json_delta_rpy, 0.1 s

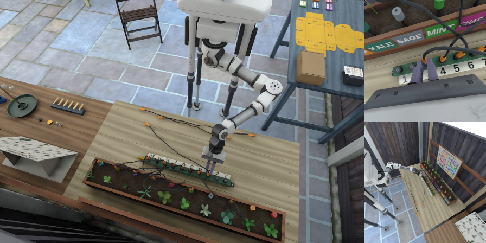R 803 130 90, 64 -2 -76, -2 -100 1, 12. Base. Camera 1146 114 1151, -48 -16 -86, -29 96 -2

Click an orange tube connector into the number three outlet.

{"arm": {"position": {"x": -0.4, "y": 0.2, "z": -2.3}, "grip": 0.00}}
